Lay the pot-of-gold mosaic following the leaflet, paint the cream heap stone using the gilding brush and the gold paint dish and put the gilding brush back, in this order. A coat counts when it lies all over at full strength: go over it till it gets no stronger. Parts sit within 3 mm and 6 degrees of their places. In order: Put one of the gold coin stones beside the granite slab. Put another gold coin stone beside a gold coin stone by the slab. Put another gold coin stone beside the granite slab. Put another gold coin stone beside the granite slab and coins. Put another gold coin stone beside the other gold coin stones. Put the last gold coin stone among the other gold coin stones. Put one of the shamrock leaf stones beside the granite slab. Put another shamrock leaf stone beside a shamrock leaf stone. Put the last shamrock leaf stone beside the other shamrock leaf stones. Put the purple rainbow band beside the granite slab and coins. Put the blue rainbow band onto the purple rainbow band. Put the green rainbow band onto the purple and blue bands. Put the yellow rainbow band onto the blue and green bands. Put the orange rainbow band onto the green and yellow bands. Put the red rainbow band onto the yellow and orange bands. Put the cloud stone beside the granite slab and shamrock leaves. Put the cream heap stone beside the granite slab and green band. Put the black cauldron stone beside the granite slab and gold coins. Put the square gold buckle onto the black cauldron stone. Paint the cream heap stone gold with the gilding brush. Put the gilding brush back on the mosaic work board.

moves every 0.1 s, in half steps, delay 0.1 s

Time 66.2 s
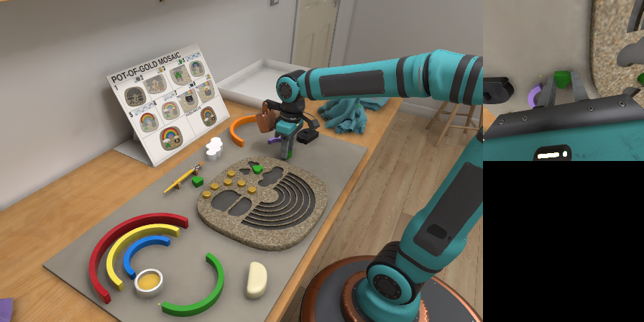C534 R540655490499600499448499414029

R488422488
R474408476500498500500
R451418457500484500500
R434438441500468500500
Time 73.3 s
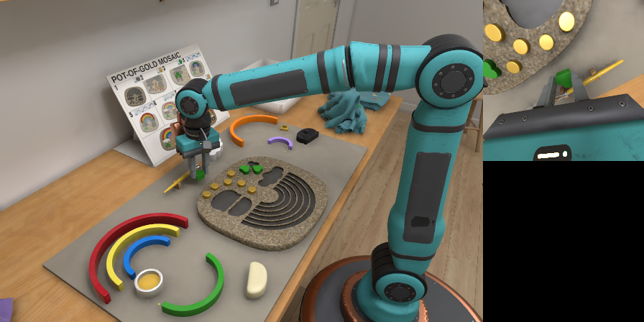C534 R475648454499600499418499443029

R610464552500520500500
R615484554501522498500
R617494555501522498500
R618502555501522498500
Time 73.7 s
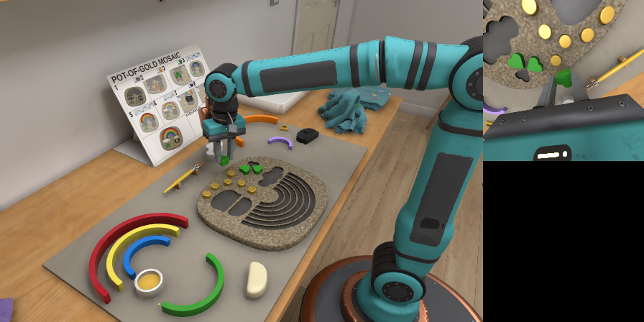C534 R493642462499600499412499452029

R613510552501522498500
R589524541
R559534526
R530528512
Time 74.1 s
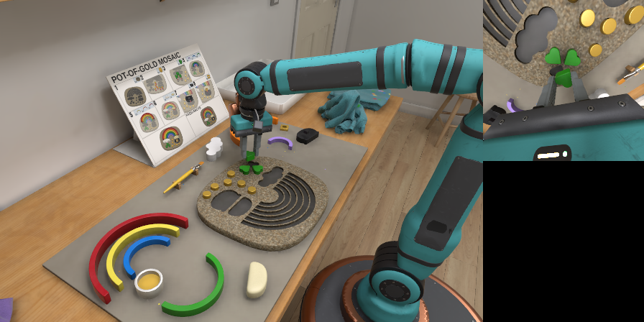C534 R511644471499600499407499462029

R511516505502500501500
hold
hold
hold
